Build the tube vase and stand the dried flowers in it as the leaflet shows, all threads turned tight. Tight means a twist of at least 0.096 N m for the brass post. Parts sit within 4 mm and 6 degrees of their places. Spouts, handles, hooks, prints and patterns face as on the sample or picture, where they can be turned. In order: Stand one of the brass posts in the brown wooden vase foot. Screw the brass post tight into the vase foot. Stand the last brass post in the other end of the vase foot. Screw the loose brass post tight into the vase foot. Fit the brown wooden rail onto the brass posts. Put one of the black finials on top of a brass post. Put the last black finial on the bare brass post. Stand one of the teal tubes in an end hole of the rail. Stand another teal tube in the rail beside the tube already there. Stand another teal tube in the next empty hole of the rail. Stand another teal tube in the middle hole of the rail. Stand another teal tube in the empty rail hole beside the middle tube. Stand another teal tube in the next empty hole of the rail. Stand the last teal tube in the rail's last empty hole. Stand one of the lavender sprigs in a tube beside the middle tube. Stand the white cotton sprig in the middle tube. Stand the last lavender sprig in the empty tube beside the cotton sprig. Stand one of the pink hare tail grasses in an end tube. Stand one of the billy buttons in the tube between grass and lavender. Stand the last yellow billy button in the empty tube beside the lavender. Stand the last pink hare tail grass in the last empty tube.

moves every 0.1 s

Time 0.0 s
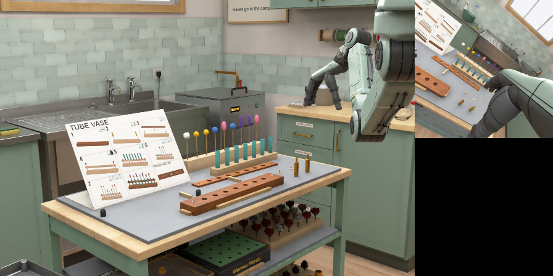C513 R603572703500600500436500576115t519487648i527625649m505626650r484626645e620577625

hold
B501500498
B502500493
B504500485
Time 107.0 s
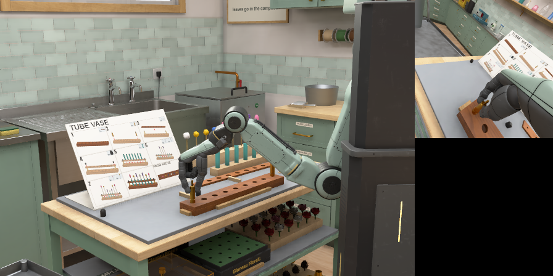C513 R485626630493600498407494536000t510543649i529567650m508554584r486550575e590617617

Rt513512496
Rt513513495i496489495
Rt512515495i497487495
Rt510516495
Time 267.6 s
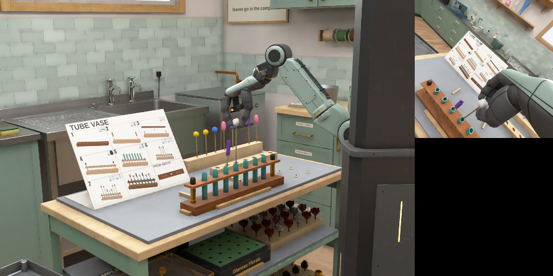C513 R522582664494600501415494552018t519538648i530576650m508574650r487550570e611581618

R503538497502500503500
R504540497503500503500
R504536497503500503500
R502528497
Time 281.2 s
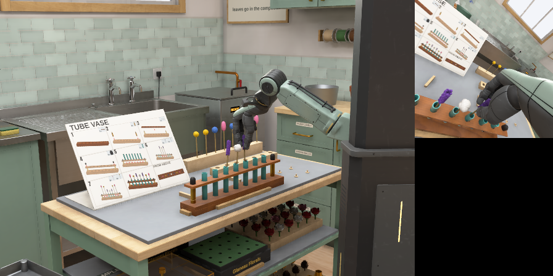C513 R529601674498600506451493587002t519542649i530563649m508564650r487550570e620582613

Rt500506498r500501499
Rt500504499m500498499
Rt500501500i499500500m500499500r500499500
Rt500499500i500501500m500501500r500499501
hold
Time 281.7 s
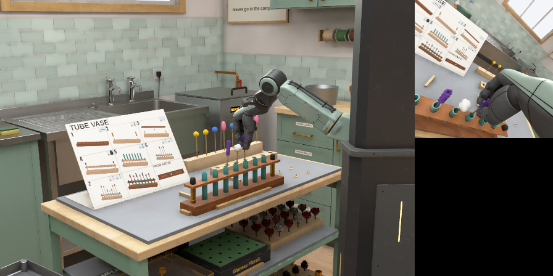C513 R529601674498600506451493587004t519541649i530564649m508564650r487550570e620582613

Rt500499500i500501500m500501500
Rt500499500i500502500m500502500
Rt500496500i500504500m500504500
Rt500492500i500510501m500511500r500499503
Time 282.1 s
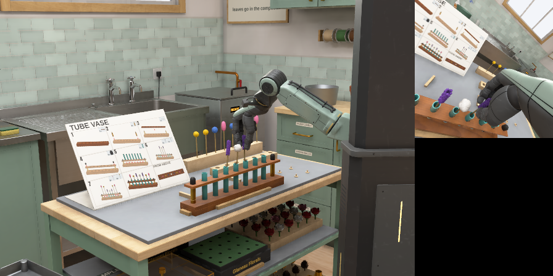C513 R529601674498600506451493587008t519539649i530566649m508566650r487550571e620582613

Rt500491500i500512501m500514500r500499506
Rt500490500i500513501m500513500r500499506
Ri501509500m500509500r500499505
Rt501497500m500504500r500500503
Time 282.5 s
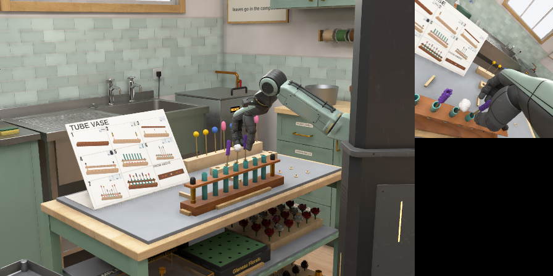C513 R529601674498600506451493587035t519528649i531582650m508583650r487548578e620582613

Rt501501500r500500502
Ri500501500
Rr500500501
hold
R500497500
R500485500
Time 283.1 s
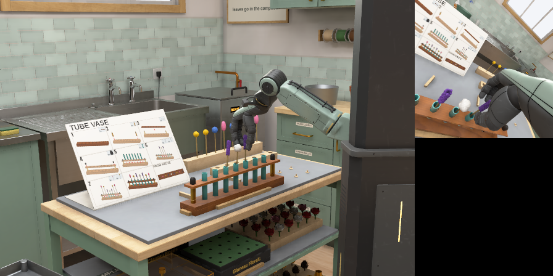C513 R529601674498600506451493587035t520529649i531583650m508583650r487549580e620582613

R500472501
R500461501
R499457504
R498465515
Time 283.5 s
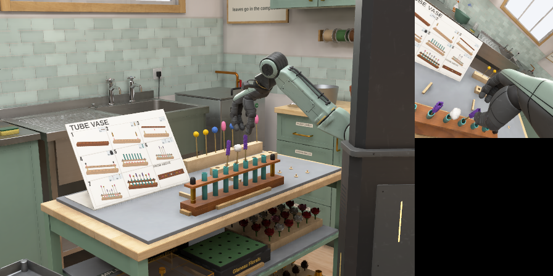C513 R529585675497600507451493587035t520529649i531583650m508583650r487549580e612581617

R496478528499499499500
R494491540
R493499549499499500500
R493502552499499500500
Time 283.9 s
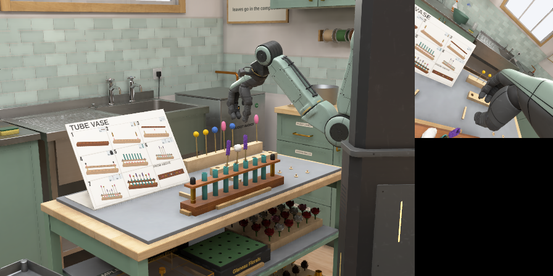C513 R527579691498600505450495586035t520529649i531583650m508583650r487549580e601579627

R493503552500499500500
R493503552500499500500
R493502552500499500500
R492502552500499500500
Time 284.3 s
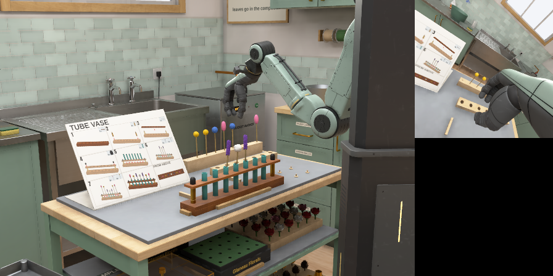C513 R524580714499600503448497586035t520529649i531583650m508583650r487549580e593575640

R492503552500499500500
R492503552500499500500
R493503551500499500500
R493503551
